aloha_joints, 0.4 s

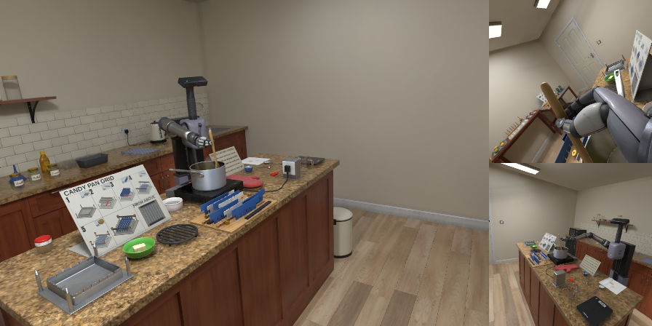R joints 120 38 40 69 5 26 33, 765 -261 314, 87 50 -5, 50 -87 -3, 9, tips 15 25 105, 13 48 105, 3 45 104, -9 37 46. Torso joints 826. Base. Camera 2352 -1130 657, -80 54 -26, 58 81 -8
[2.095, 0.655, 0.694, 1.202, 0.090, 0.453, 0.576, 0.11, 0.015, 0.025, 0.105, 0.013, 0.048, 0.105, 0.003, 0.045, 0.104, -0.009, 0.037, 0.046, 0.826, 0.000, 0.000, 0.000]

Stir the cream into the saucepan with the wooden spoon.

[1.994, 0.572, 0.730, 1.080, 0.076, 0.447, 0.612, 0.00, 0.015, 0.052, 0.094, 0.016, 0.030, 0.097, 0.005, 0.036, 0.100, -0.009, 0.037, 0.046, 0.826, 0.000, 0.000, 0.000]
